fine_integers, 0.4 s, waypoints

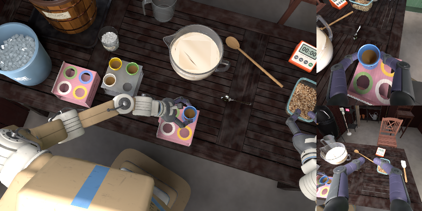R 550 -320 471, 81 30 -50, 35 -94 0, 20, tips 0 -19 146, 0 18 147. L 447 -14 163, 43 -62 -66, -82 -57 0, 46, tips 0 31 146, 0 -32 147. Base. Camera 155 -59 1389, 20 13 -97, 52 -85 -1
54964,-31959,47135,-25371,-4530,-14688,2029,0,-1881,14573,0,1809,14671,44736,-1353,16326,22654,-11838,10290,4564,0,3074,14600,0,-3150,14670,0,0,0

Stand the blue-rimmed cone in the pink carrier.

54987,-31906,47134,-25346,-4482,-14738,2012,0,-1868,14569,0,1802,14675,44736,-1353,12926,22673,-11774,10277,3073,0,2518,14505,0,-2319,14462,70,47,1
